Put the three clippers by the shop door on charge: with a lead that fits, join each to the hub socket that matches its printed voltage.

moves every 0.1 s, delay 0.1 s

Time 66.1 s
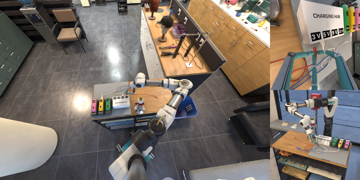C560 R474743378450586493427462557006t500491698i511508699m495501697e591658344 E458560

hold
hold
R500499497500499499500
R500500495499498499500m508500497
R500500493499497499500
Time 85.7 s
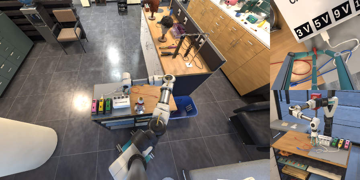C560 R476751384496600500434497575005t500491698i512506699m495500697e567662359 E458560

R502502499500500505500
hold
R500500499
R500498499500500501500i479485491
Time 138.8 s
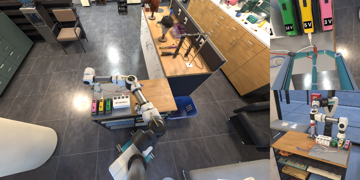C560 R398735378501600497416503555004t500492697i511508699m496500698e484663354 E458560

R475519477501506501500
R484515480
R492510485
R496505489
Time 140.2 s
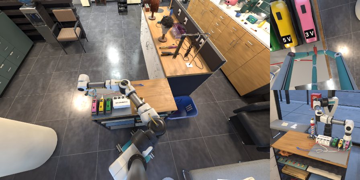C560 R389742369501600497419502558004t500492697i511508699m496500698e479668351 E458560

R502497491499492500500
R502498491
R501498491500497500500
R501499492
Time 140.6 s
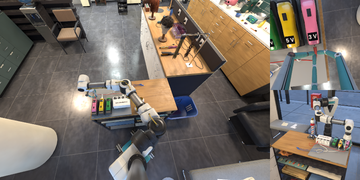C560 R389742367501600496415503553004t500492697i511508699m496500698e480668351 E458560

R501498493
Rt500512496i481486491m519492492
hold
R500499497
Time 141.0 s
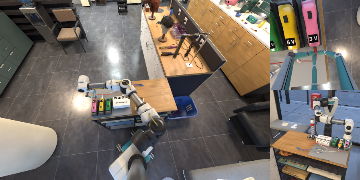C560 R390742365501600496415503552004t500493697i510508699m496500698e480668351 E458560

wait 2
R500499497
R500499496498500500500
R499499494496500499500
R499500493495500499500
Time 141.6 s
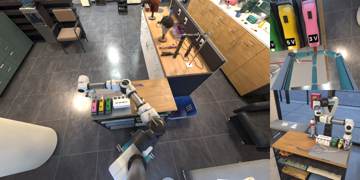C560 R390742365501600495415503552003t500493697i510508699m496500698e480668351 E458560

R499500492494500499500
R499500491495500499500i484485492
R499500491496499500500
R499500491497499500500
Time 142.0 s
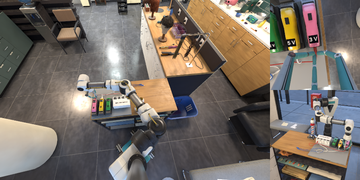C560 R389742364502599490415507553003t500494697i508509699m495501699e478668350 E458560

Ri486484492
Ri486483492m521491490
hold
hold
R498499496t500505498i493491497m511495496
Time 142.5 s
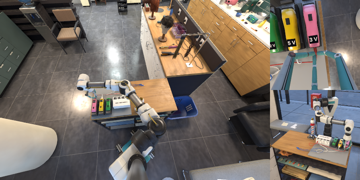C560 R389742363502599488415508552003t500494697i508509699m494501699e478668349 E458560

R498499499t500499500i500500501m500499500
R498499500i501500500m499500500
Rt500499500i501501499m499501500
R499497501500502500500t500499500i502501499m499502500e497495499
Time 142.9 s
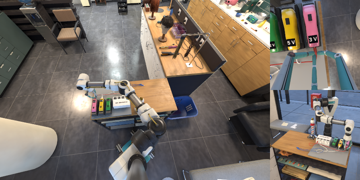C560 R389742365502599488415508552007t500492698i510510699m493501699e477668349 E458560

R499495502499503500500t500498500i502501500m498502500
R497492503499501500500t500490501i507502501m489508500
R496491503498496501500t500490501i506500500m488510500
R496492504497486502500t500493501i504499500
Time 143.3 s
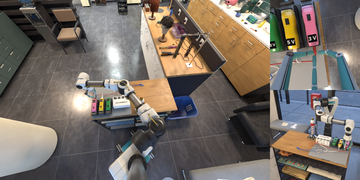C560 R388740366502599486415509552024t500483698i516512699m484508699e475666349 E458560

R498495504496476503500t500498501m498502500
R500498503496471504500m502499501
R500501501496470505500m502499500
R501504499497476504500
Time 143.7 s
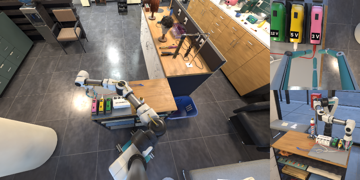C560 R388739367502598482403507524027t500481699i517511699m482510700e473666347 E458560

R501507498497483503500
R500508497498490502500
R500506497499494501500
hold
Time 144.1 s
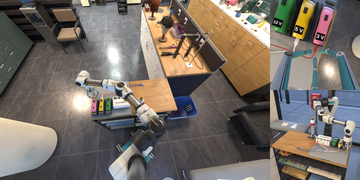C560 R388742367503598479400504507027t500481699i517511699m482510699e471667345 E458560

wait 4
R501499498
hold
hold
Rt500503500i499499500m502499500
Rt500505500i497498500m504498500
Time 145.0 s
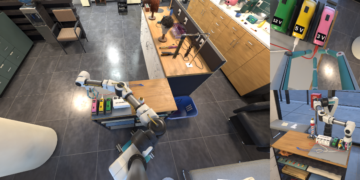C560 R388743367503598479400504506027t500481699i517511699m483510699e471667345 E458560

Rt500505500
Rt500505500i497498500m504498500
Rt500505500i497498500m504498500
Rt500505500m504498500
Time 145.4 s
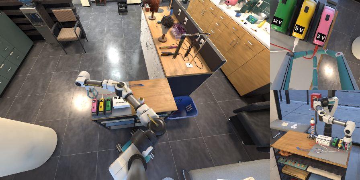C560 R388743367503598479400504506016t500488699i513508699m487507699e471667345 E458560

Rt500500499i497498501m504498501
Rt500499499i497498500m504498500
Rt500499500i496497500m505497500
Rt500499501i500499500m505497500
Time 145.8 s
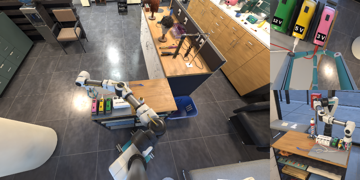C560 R388743367503598479400504506010t500488699i510507700m492505700e471667345 E458560

Rm505497500
Rm506496499
R500499498m506496499
Rt500505499i496498499m505497498
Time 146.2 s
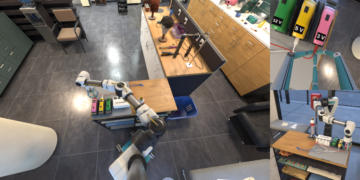C560 R388743367503598479400504506008t500486700i511506700m496503701e471667345 E458560

Rt500509497i490495496m509494495
Rt500511496i489494496m510493494
Ri490494496m511492494
Rt500511496i490493496m513491494
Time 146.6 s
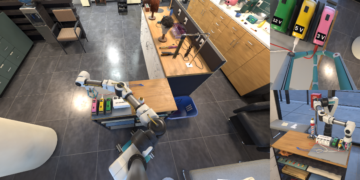C560 R388743367503598479400504506003t500488699i507505698m498503699e471667345 E458560

Ri490493496
hold
Rt500512496i489493495
Rm514490493
hold
Ri489493495
Rt500513496i488492495m515490493
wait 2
Rt500515494i485491493m518488490
R500498496t500516494i484490493m519487490
R500498494m520487490
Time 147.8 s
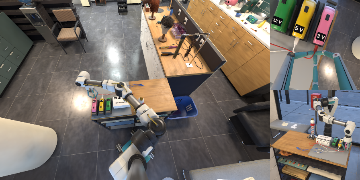C560 R388743367503598479400504506002t500489699i505504698m498503699e471667345 E458560

R500499492t500517494i483489492m521486489
R500499490
R500499488
R500499487
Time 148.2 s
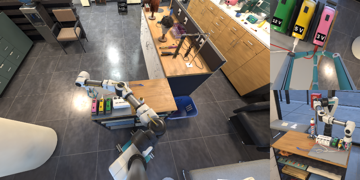C560 R388743366503598480400504507001t500489699i504504698m497503700e472668345 E458560

R500499488
R500499489
hold
hold
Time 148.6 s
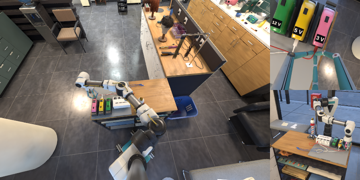C560 R388742364503598480400504507001t500489699i504504698m497503700e473668346 E458560

hold
R499499493
R499499495
R499499498
R500499499
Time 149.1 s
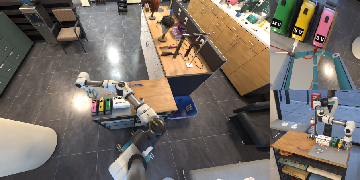C560 R387742364503598480400504506001t500489699i504504698m497503700e472668345 E458560

R500499499
hold
hold
hold
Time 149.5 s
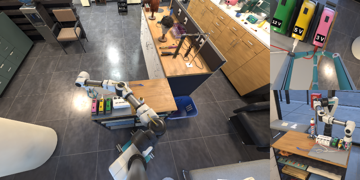C560 R388742365503598479400504506001t500489699i504504698m497503700e471668345 E458560

R500498499
R500498500
R500498501
hold
R501499501
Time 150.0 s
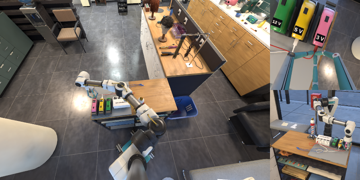C560 R387742366503598479400504506001t500489699i505503698m497503700e471668345 E458560

R501499500
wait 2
Rt500515494i486492493m518488490
Rt500505497i496498497m505496495
R501498500t500495500i508504501m491504499
Rt500491501i512506502m485507500
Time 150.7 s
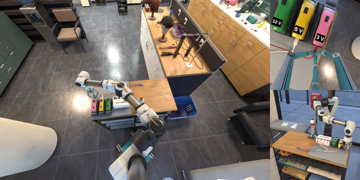C560 R388742366503598479400504506003t500489698i506504697m497503699e471668345 E458560

Rt500491501m484507501
Rt500495501i506503501m492504501
Rt500499500m499501500
hold
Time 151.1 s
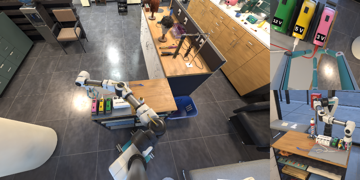C560 R388742367503598479400504506028t500480700i517510699m482510699e471668345 E458560

R500498498t500501500
R500496499
R500492500
R501487502
R503481506
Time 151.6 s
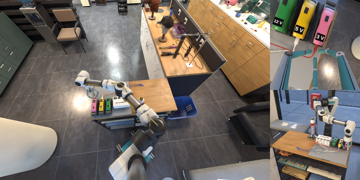C560 R388740367503598479400504506027t500480700i517510699m482510699e471667345 E458560

R505475512e496483498
R512472518500499500500
R521472522501497501500
R534477524501494501500
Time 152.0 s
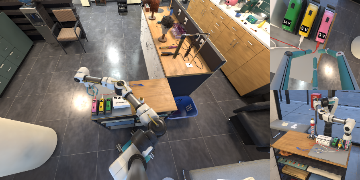C560 R391732373503598479400504505027t500480700i517510699m483510699e473661347 E458560

R547485525502491502500
R558493524502488503500
R567501523503486503500e571504534
R572504522503485503500
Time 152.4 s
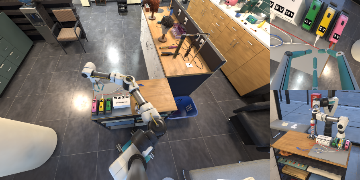C560 R409729382502598483400500492027t500480700i517510699m483510699e493662359 E458560

R573506521503485502500
R573506521503485502500
R572507521503484502500
R572506522503484502500
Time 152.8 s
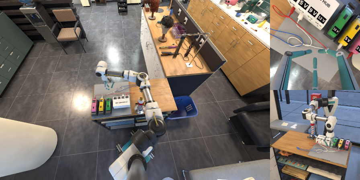C560 R434731390501599487403498474027t500480700i517510699m483510699e519663365 E458560

R573507522503484502500e565501502
R572506523503485501500e562499498
R572506522504485501500e560499495
R572507522504484501500e560499491
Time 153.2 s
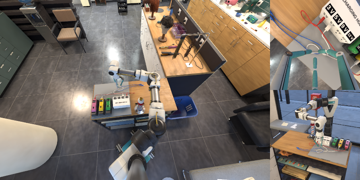C560 R459734399501600492410497456027t500480700i517510699m483510699e541664365 E458560

R572507523504484501500
R572506524503484501500
R571506524503484501500
R567506523503485501500
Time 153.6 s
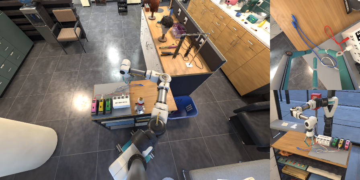C560 R484737408500600496420498440027t500480700i517510699m483510699e561663361 E458560

R561505520504487500500
R549503516503490500500
R535502511502492500500
R520500506
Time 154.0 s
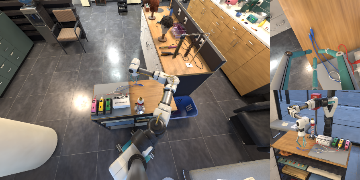C560 R501739415500600499429499429027t500480700i517510699m483510699e572662356 E458560

R509500502
hold
hold
hold
hold
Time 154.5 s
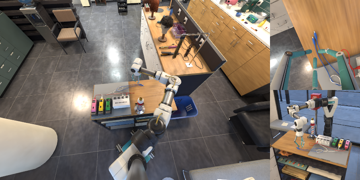C560 R504739416500600499431500428027t500480700i517510699m483510699e573662355 E458560

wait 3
R498505499
R498512500501502500500
R497522501501503500500
R497527502501504500500
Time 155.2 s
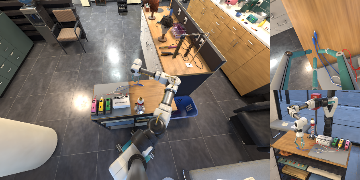C560 R503743416500600500429500429027t500480700i517510699m483510699e573663355 E458560

R498526501501504500500e495505502
R500522501
R502516499
R505512497
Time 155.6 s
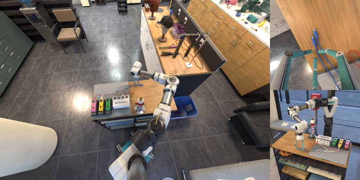C560 R503752417500600501427501432027t500480700i517510699m483510699e571665356 E458560

R510508495
R514503495
R517500495
R517500496
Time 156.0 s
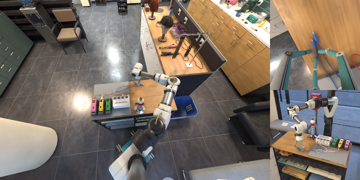C560 R507754416500600501427501432027t500481700i517510699m483510699e575665354 E458560

R515500497
R512500498t500499500
hold
Ri502500501
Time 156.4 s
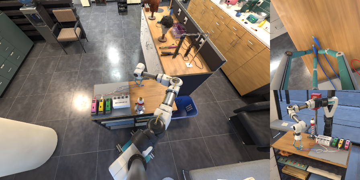C560 R511754416500600501427501432027t500481699i516510699m483510699e577664353 E458560

R501500499
Rt500499500m500499501
Ri503500501
Rt500502500i500498501m501499500
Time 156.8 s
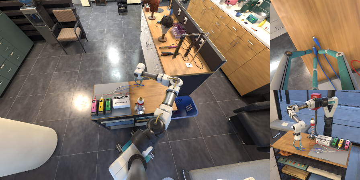C560 R512754416500600501427501432027t500480699i516510699m483510699e578664353 E458560

Rt500505500i497497500m504497500
Ri496497500
Rt500505500i496497500m504498500
Rt500505500i496497500m504498500
